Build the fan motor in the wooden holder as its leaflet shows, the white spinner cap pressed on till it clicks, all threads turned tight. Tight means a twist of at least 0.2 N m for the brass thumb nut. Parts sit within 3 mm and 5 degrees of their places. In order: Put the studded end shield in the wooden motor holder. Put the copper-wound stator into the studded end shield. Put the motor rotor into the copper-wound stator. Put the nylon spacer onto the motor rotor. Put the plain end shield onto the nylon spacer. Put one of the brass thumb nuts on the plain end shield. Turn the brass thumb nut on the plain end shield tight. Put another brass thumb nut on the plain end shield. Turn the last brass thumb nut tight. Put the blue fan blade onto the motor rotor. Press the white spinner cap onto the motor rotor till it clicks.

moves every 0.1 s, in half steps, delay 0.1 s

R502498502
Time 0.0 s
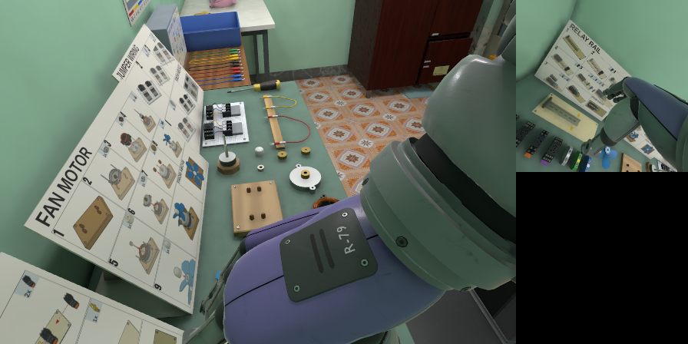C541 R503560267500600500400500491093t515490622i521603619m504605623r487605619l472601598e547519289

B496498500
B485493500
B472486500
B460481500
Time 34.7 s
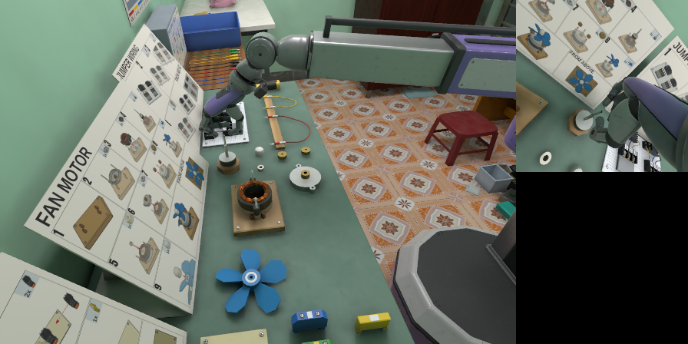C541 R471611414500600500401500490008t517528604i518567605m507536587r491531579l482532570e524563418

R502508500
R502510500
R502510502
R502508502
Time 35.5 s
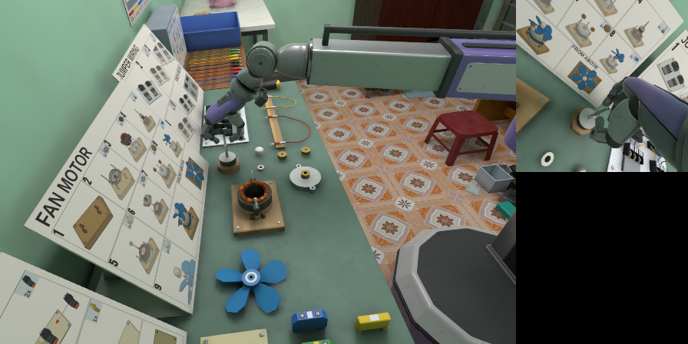C541 R471616414500600500401500490008t517528604i518567605m507536587r491531579l482532570e524567418

R502510500
R502508500
R502508500
R502508502
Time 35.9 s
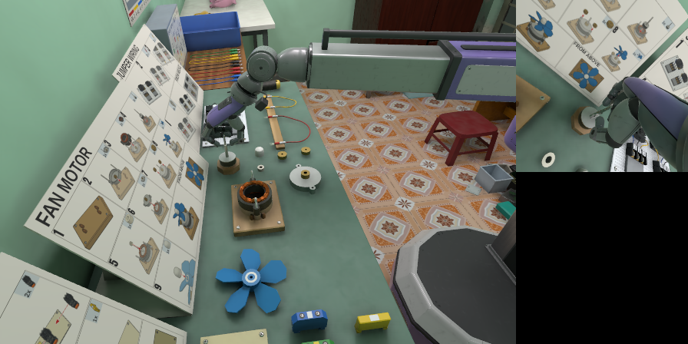C541 R471618414500600500401500490008t517528604i518567605m507536587r491531579l482532570e524569418

R502510502
R502508502
R502504500
hold
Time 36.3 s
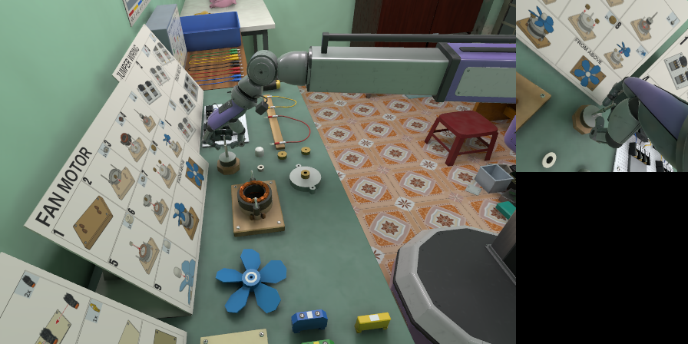C541 R471620414500600500401500490008t517528604i518567605m507536587r491531579l482532570e524571418

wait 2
R502498502
Rt500502500i500498500
Rt500505500i500495500
R502498502i500495499
Ri501495499
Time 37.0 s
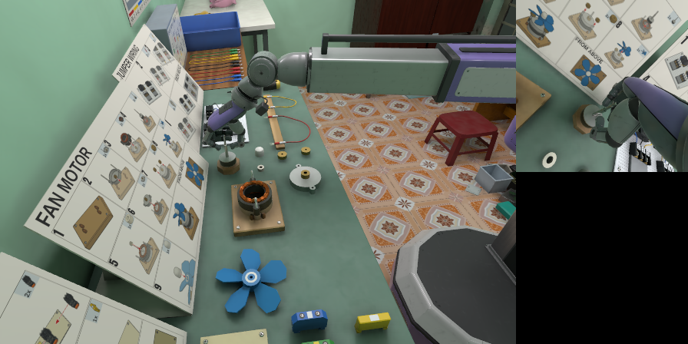C541 R471621414500600500401500490006t517530604i518565605m507536587r491531579l482532570e524571418

Ri501495499
Rt501501500i501495499
Rt500502500i500495499
Rt500503500i500495499
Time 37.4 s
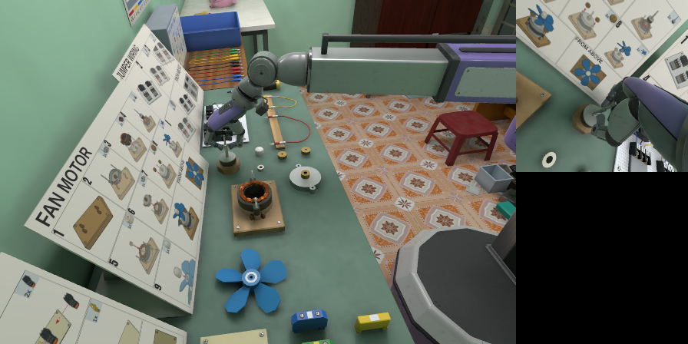C541 R471621414500600500401500490000t517533604i519559604m507536587r491531579l482532570e524571418

Rt500504500i500499500
Rt500504500i500501500
Rt500500499i500498499
Rt500502498i501495497m500500498r500499497l501500498
Rm500498496r500499496l501499496
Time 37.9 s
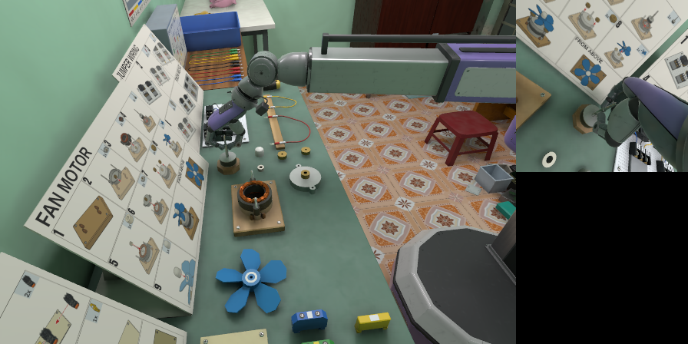C541 R472621414500600500401500490000t517536604i519557604m507536587r491531579l482532570e524571418

Ri501496498m500498496r500499496
Rm500498496r500499496l501499496
Rm500498496r500499496l501500497
Rm500499496r500499496l501500497
Rm500499496r500499496l501500498
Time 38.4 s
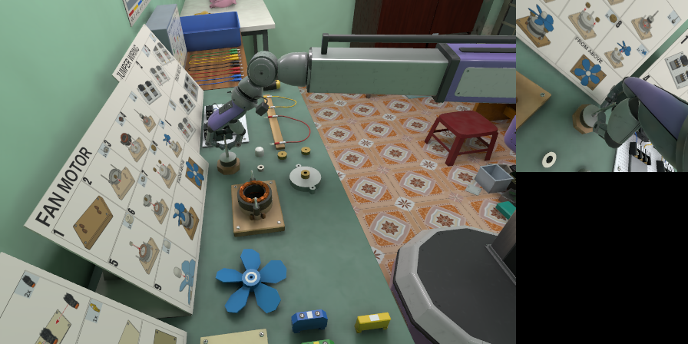C541 R472621414500600500401500490000t517537604i520556604m507534582r492530574l483531565e524571418

Rt501502498i501496497r500499496l501500498
Rm500500497l501500498
Rm500500497r500500497
Rr500500497
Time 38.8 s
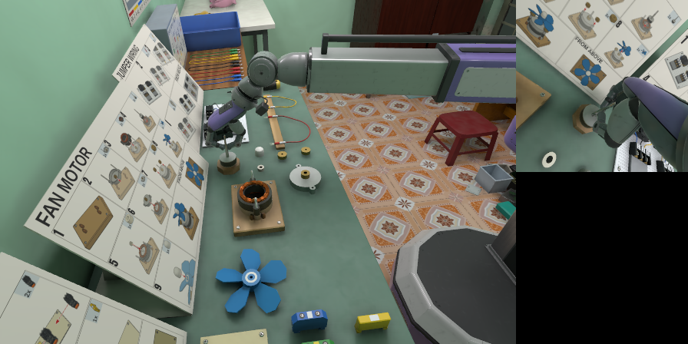C541 R472621414500600500401500490000t518537604i520556603m507533576r492529569l483531561e524572418

R502492500i500495497m500500498r500500497l501500499
R502480500m500500498r500500497
R502466500t500502498m500500498r500500497l501500499
R502450500i501496498
R504434496m500500501l500500501
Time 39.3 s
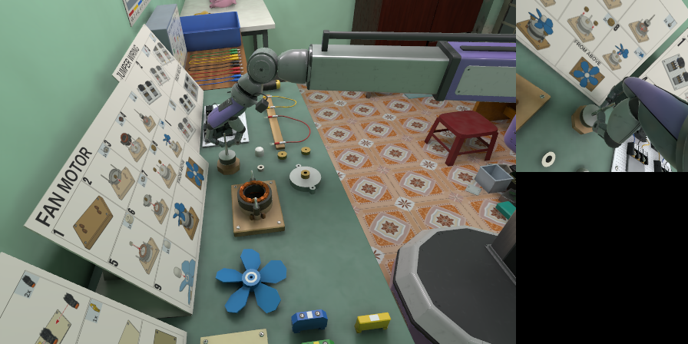C541 R472618414500600500401500490000t518537604i519556603m507533574r492529567l483531560e524569418

R506422488
R517426468i501495497m500500501
R531442441t500503498i501494497m500500498r500500497l501501500
R540460419t500504497i501494496m500500497l501501499
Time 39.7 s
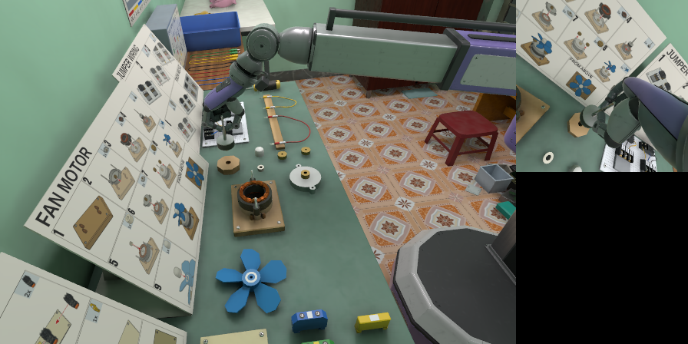C541 R473604411500600500401500490000t518537604i520556604m507533575r492529567l483530560e525557415

R544468409i501493496m500500496l501500498
R546476407500500500500t500505497i501494496r499500497
R546484409
R544494413500500500500
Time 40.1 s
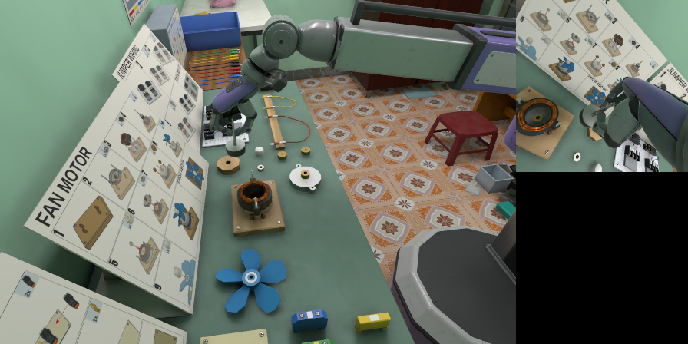C541 R481598393500600500400500490000t518537604i519555603m507533571r492529565l483531557e534552399

R540506417
R531522437
R517538468
R508542490
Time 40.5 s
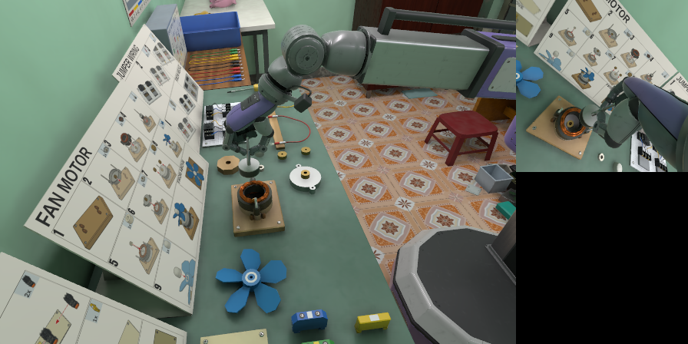C541 R489599377499600501400499490000t518537604i519555603m507533571r492529564l483530557e542553385

R502534500
R502520502
hold
hold
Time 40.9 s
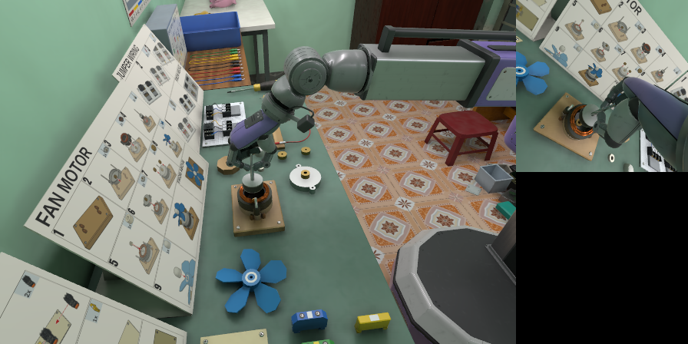C541 R490607375500600501400500490000t518537604i519555603m507533571r492529564l483530557e542560384

hold
hold
hold
R504498500
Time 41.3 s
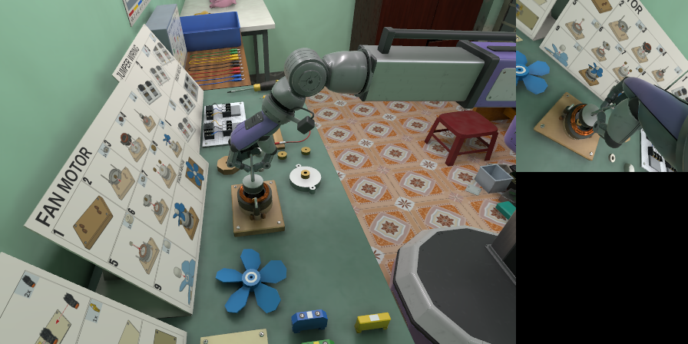C541 R490607375500600501400500490000t518537604i519555603m507533571r492529564l483530557e542560384

R506498500
R504500500
R502500502
R502502502
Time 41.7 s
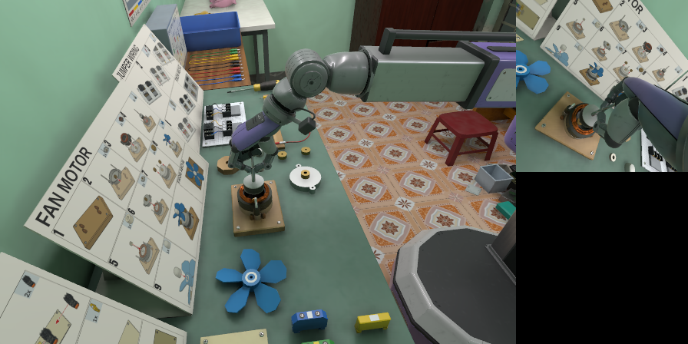C541 R490608375500600501400500490000t518537604i519555603m507533571r492529564l483530557e543561384

R502504502
R502508502
R502508502
R502508502
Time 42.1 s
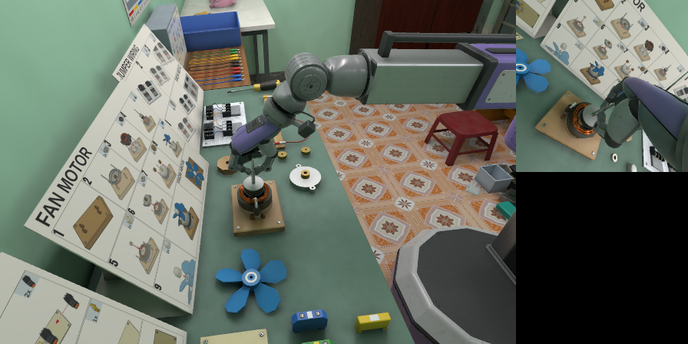C541 R490610375500600501400500490000t518537604i519555603m507533571r492529564l483530557e543562384

R502506500
R502506500
R504508502
R502508502
